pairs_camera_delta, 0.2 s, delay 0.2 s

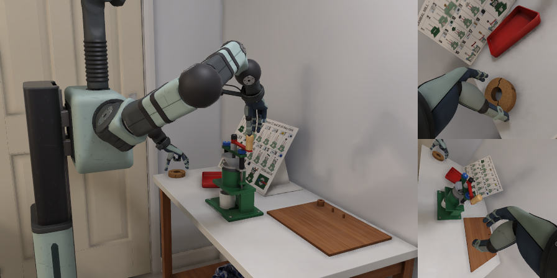R 129 -26 1194, -1 97 24, 43 -22 88, 42, tips 13 12 104, 20 66 105, 5 67 105, -8 34 55. L -147 130 1852, 0 97 24, -94 8 -33, 81, tips 13 9 104, 20 -89 104, 5 -89 105, -8 -34 55. Base. Camera 609, 0 -97 -24

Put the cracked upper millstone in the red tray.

R: position x=+0 y=+0 z=+0 rotation rx=+0.0 ry=+0.0 rz=+0.1 grip=+1 thumb thumb_x=+0 thumb_y=+0 thumb_z=+0 index index_x=+0 index_y=+0 index_z=+0 ring ring_x=+0 ring_y=+0 ring_z=+0 | L: position x=+0 y=+21 z=+5 rotation rx=+0.0 ry=+0.1 rz=-0.1 grip=-22 thumb thumb_x=+0 thumb_y=-6 thumb_z=+2 index index_x=+0 index_y=+9 index_z=+0 middle middle_x=+0 middle_y=+10 middle_z=+0 ring ring_x=+0 ring_y=+0 ring_z=-1
